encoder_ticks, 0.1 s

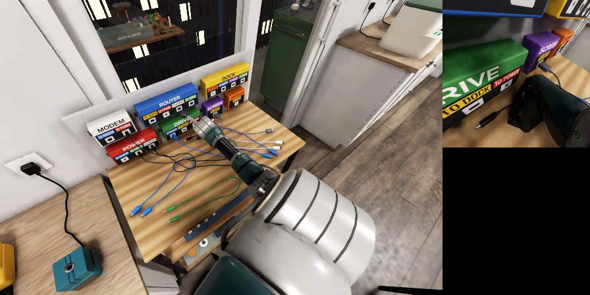R joints 10 29 7 81 0 -63 79, 557 -481 2, 37 11 -92, 24 -97 -2, 12, tips 17 28 106, 17 66 108, 7 43 74, -10 40 66, -21 39 59. Torso joints 757. Base. Head -52 52. Camera 99 -64 672, 38 -48 -79, -78 -62 0
2165,2379,2127,2964,2045,1329,2946,12,17,28,106,17,66,108,7,43,74,-10,40,66,-21,39,59,757,0,0,2048,1461,2635

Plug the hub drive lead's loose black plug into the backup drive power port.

2166,2376,2126,2955,2042,1338,2947,12,17,28,106,17,66,108,7,43,74,-10,41,65,-21,39,59,757,0,0,2048,1461,2635
